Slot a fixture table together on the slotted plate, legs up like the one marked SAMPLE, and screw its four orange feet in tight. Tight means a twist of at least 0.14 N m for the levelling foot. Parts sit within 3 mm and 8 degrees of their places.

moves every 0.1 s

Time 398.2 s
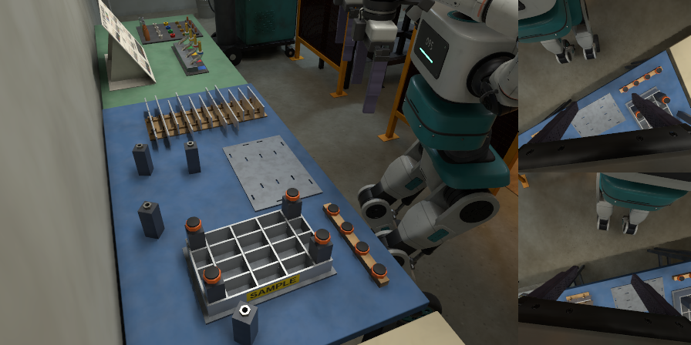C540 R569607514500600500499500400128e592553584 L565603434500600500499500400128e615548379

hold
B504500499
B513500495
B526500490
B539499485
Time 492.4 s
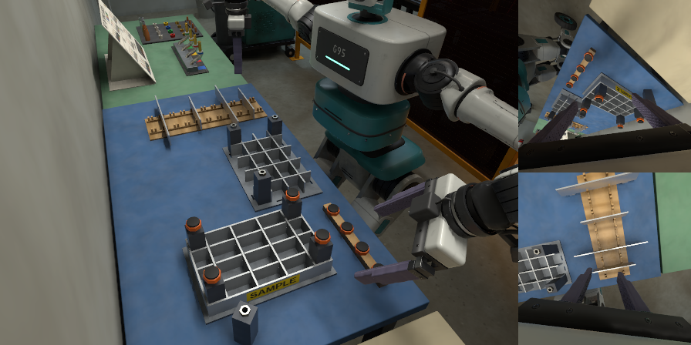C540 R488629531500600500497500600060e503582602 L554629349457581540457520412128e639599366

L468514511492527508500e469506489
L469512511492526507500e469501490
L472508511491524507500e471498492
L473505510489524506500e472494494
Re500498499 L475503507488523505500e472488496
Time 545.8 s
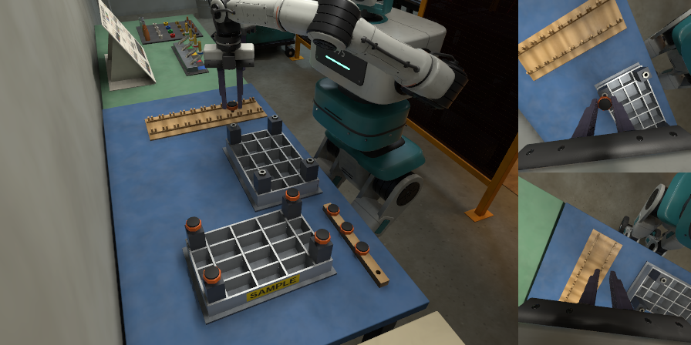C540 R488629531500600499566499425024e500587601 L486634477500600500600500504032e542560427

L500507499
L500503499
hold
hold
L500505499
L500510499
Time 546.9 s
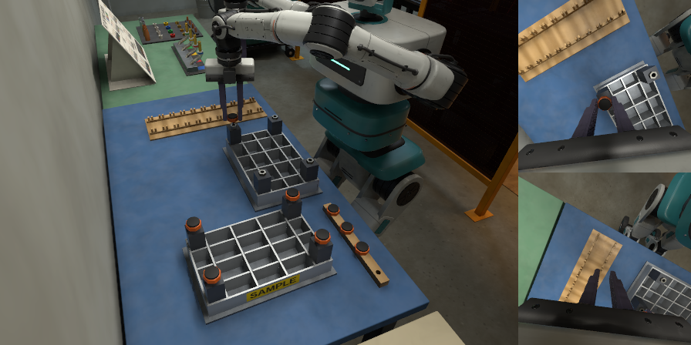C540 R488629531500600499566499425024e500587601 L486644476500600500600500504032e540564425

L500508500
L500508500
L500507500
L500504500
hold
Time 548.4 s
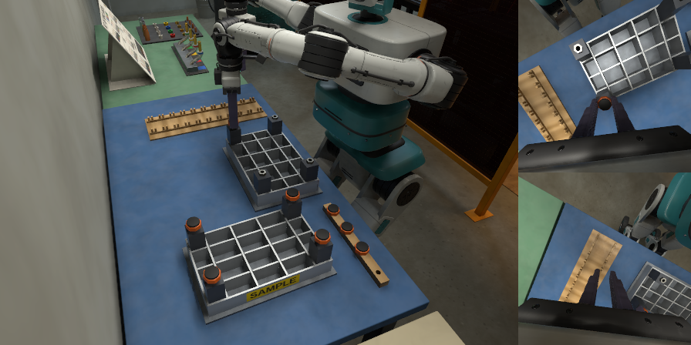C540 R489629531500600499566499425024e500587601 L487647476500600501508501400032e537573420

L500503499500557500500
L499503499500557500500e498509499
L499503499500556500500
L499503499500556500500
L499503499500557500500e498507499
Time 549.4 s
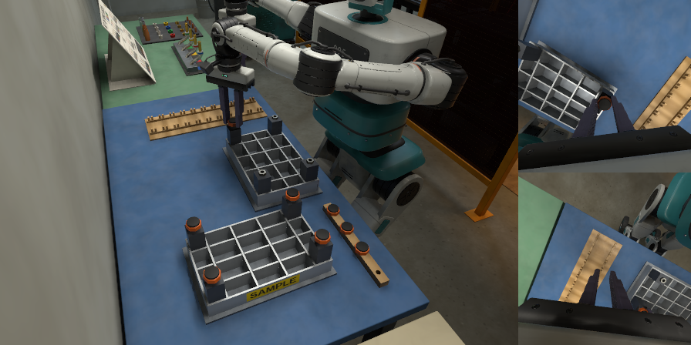C540 R488629531500600499566499425024e500587601 L486647475500600499418501557032e535581419

L500503500500556500500e499506499
L500503500501556500500
L500503500501553500500e500504497
L500503500500533500500
L500503500500512500500
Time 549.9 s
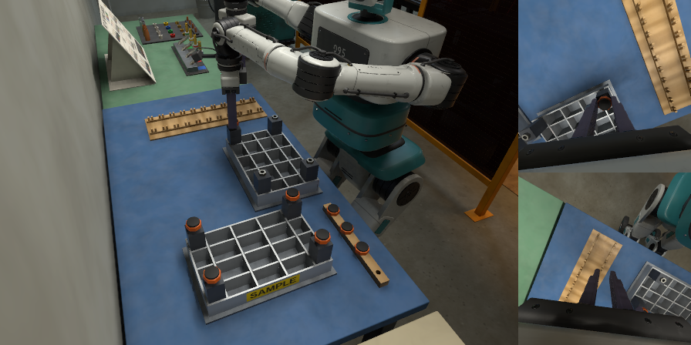C540 R488629531500600499566499425024e500587601 L486647476500600499494501600032e535583419

hold
hold
L500503499500500500514
hold
hold
hold
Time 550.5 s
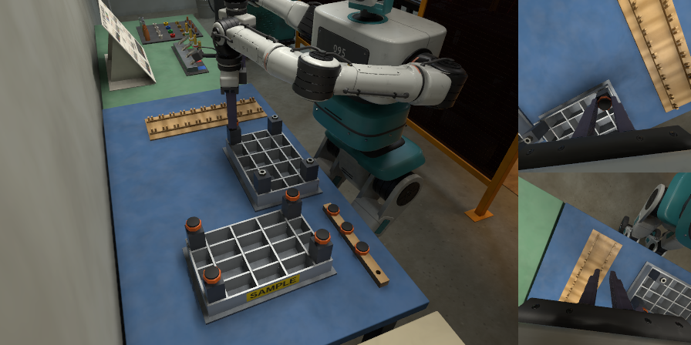C540 R488629531500600499566499425024e500587601 L486648476500600499497501600042e535583419

hold
hold
L500499500500496500500
L501498500500476500500
L501497501500455500500
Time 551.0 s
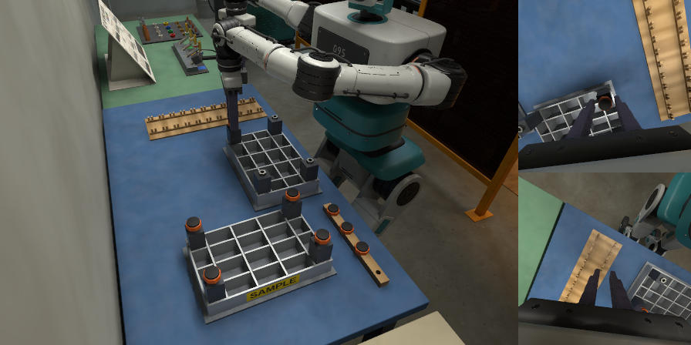C540 R488629531500600499566499425024e500587601 L486648476500600499471501596046e535584419

L501498500500446500500e501493501
L500500500500445500500
L500500500500444500500
L500500500500444500500e501493501
L500500500500444500500
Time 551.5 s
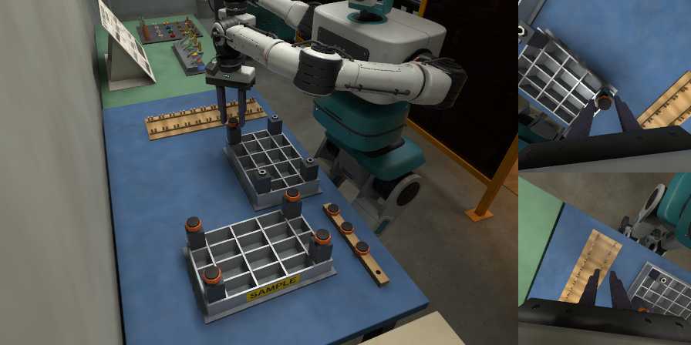C540 R488629531500600499566499425024e500587601 L486647476500600500402500521046e535580419

L500500500500444500500
L501500500500445500500e501493502
L500500500500445500500
L500500500500444500500e502491502
L500500500500444499500
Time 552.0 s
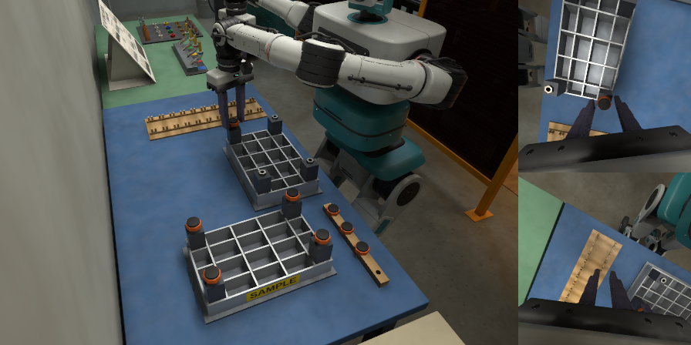C540 R488629531500600499566499425024e500587601 L486647476500600500427500432046e536576420

L500500501500444500500
L500500500500444500500e502493501
L500500500500445500500
L500500500500445500500e503490503
L500500500500444500500
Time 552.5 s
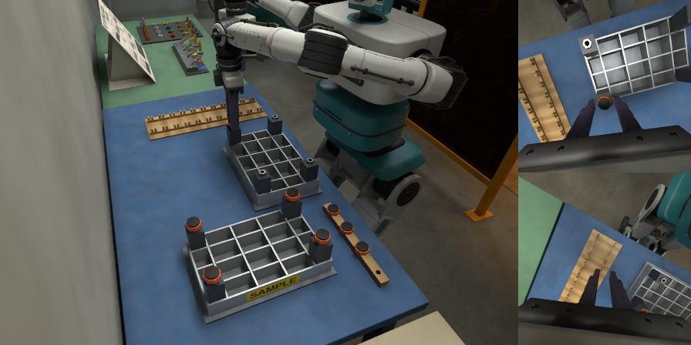C540 R488629531500600499566499425024e500587601 L486647476500600500535500406046e537572421

L500499500500444500500e503490503
L500500500501444500500
L500500500500445500500e504489504
L500500500500445500500
L500500501500448500500
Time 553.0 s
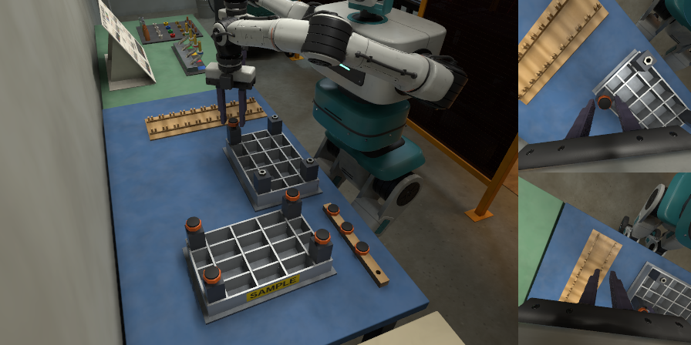C540 R488629531500600499566499425024e500587601 L486647476500600500599500485046e539567423

L500500500500468500500e502493504
L499500499500489500500
hold
L500500500
L500500500500501500460
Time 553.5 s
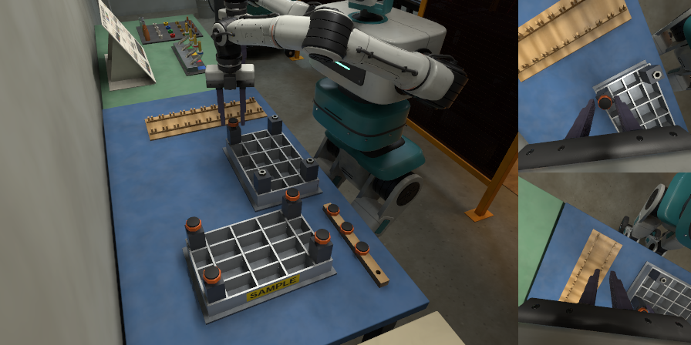C540 R488629531500600499566499425024e500587601 L486647476500600500600500504046e539565425

L500500500500500500460
L500500500500500500460
L500500500500500500465
L500500500500504500500
L500501500500524500500
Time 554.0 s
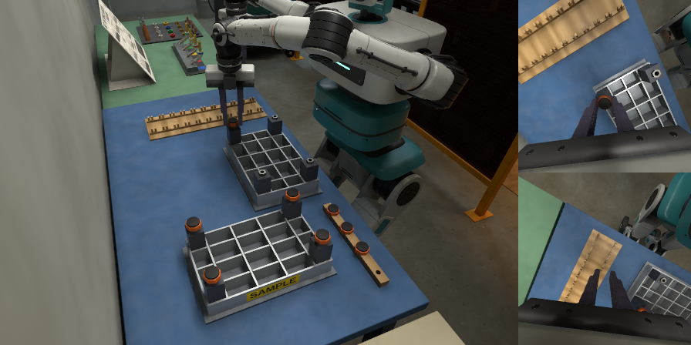C540 R488629531500600499566499425024e500587601 L486647476500600500600500501033e539565424

L500502500500545500500e498509494
L500503500501554500500
L500503500500556500500e497511495
L500503500500556500500
L500503500500556500500e497510496
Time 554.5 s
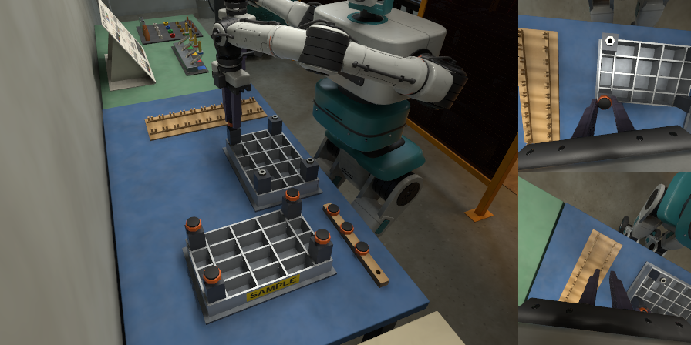C540 R488629531500600499566499425024e500587601 L486648476500600501548501412033e538571421

L500503500500556500500
L500503500500556500500
L501503500500556500500e498508498
L501503500500556500500
L501503499500556500500
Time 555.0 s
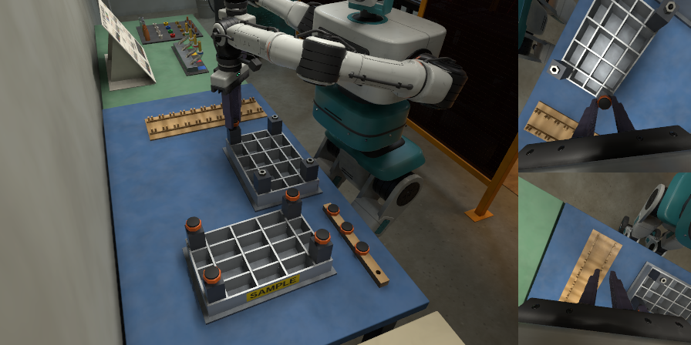C540 R488629531500600499566499425024e500587601 L486648476500600500446500416033e536575420

L500503499500556499500e498509499
L500503499500556499500
L500503499499556500500
L501503499499556500500e499506499
L500503499500556500500
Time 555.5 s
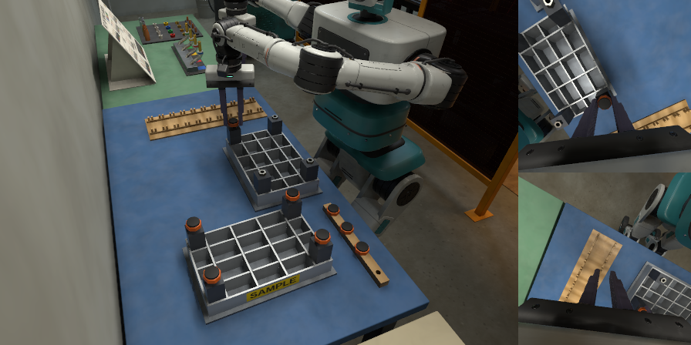C540 R488629531500600499566499425024e500587601 L486648476500600500400500496032e535580419

L500503499500556500500e499505499
L500503499500556500500
L500503499500556500500
L500503499500556500500e499505499
L500503499500556500500
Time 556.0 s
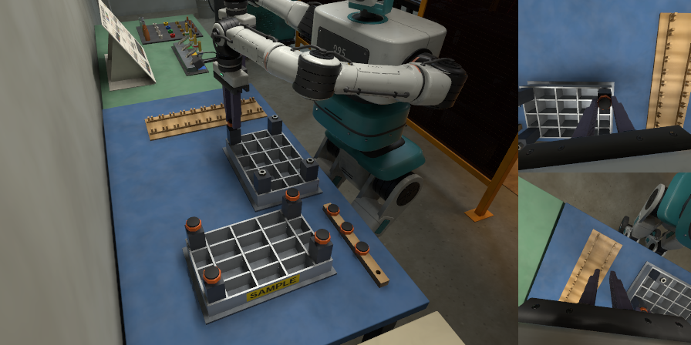C540 R488629531500600499566499425024e500587601 L486648476500600500459500591032e535583419

L500503499500552500500
L499503499500532500500
L499503499500511500500
hold
hold
L500503500500499500514
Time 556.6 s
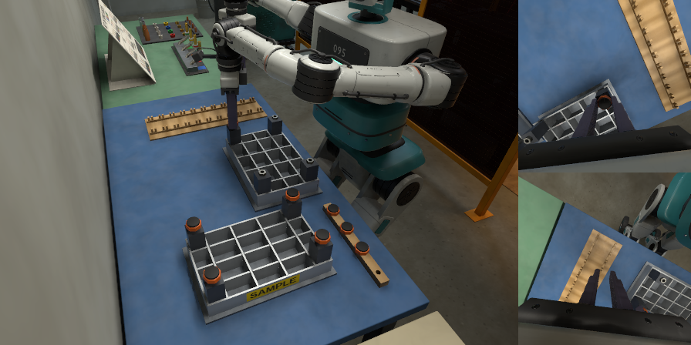C540 R488629531500600499566499425024e500587601 L486648476500600500497500600033e535584419

hold
hold
hold
L500500500500496500500
L500498500500476500500e502494499
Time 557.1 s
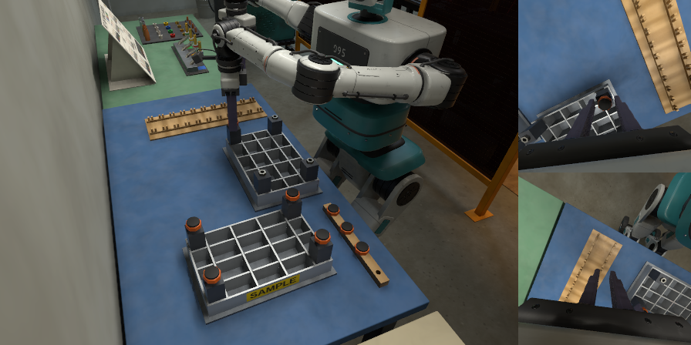C540 R488629531500600499566499425024e500587601 L486648476500600500489500599047e535585418

L500497500500455500500
L500498500499446500500
L500499500499445500500e501493502
L500500500500445500500
L500500500500444500500e501494501
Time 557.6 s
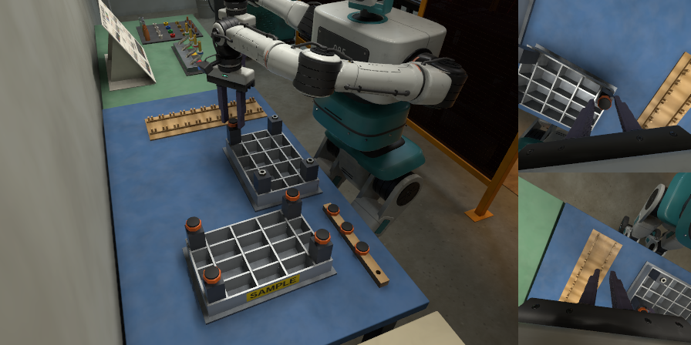C540 R488629531500600499566499425024e500587601 L486648476500600500409500542047e535581419

L500500500500444500500
L500500500500444500500e501493501
L501500500500444500500
L500500500500444500500
L500500500500445500500e502493501
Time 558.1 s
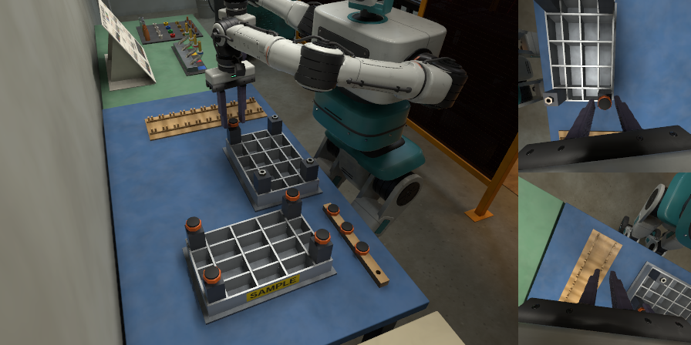C540 R488629531500600499566499425024e500587601 L486648476500600500420500440047e536578419

L500500500500445500500
L500500500500444500500e501492503
L500500500500444499500
L500500500500444500500e502491503
L500500500500444500500
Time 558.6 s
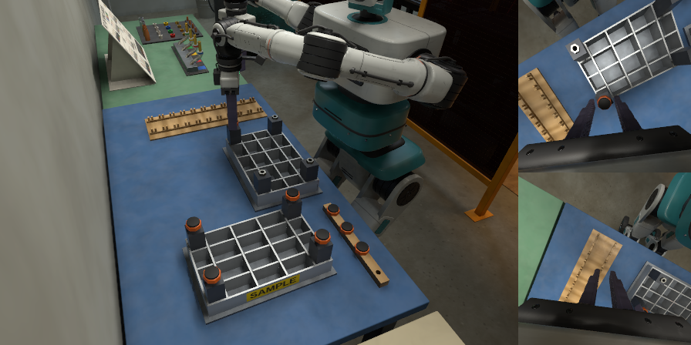C540 R488629531500600499566499425024e500587601 L486648476500600500514500401047e537573420

L500500500500445500500e503490503
L499500500500445500500
L500500500500444500500e503490504
L500500500500444500500
L500500500500445500500e504489505
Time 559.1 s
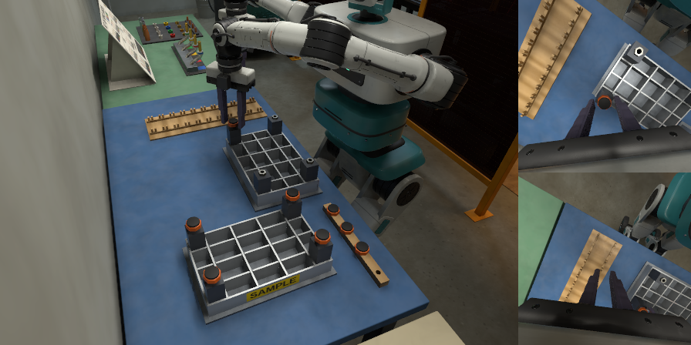C540 R488629531500600499566499425024e500587601 L486648476500600500594500465047e538568423

L500500501500448500500
L500500500500468500500
L500500500501489500500
hold
hold
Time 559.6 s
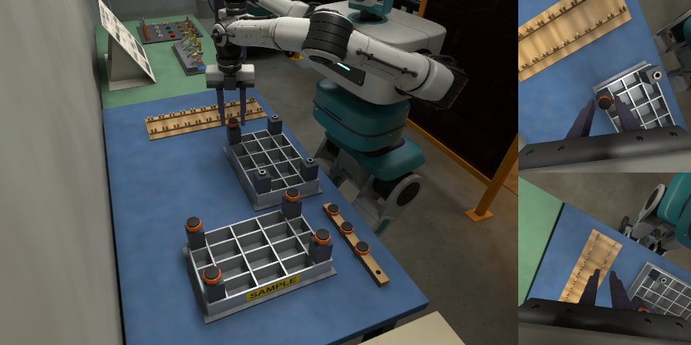C540 R488629531500600499566499425024e500587601 L486648476500600501600500504047e539566424

L500500500500501500460
L500500500500501500460
L500500499500500500460
hold
L500500500499500500490
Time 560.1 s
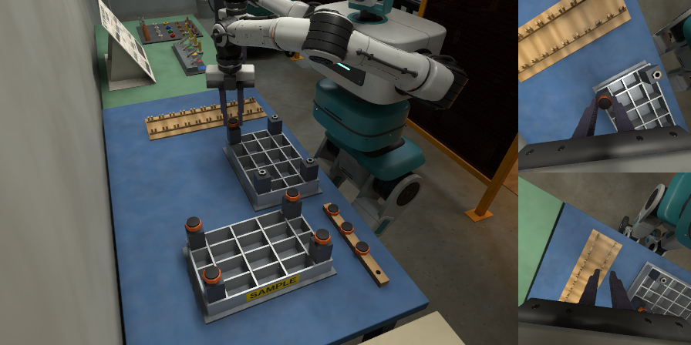C540 R488629531500600499566499425024e500587601 L486648476500600501600500504033e539566424

L500500500499500500490
L500500500500504500490
L500501500500524500500e499504497
L500503500500545500500
L500503500500554500500e497510495
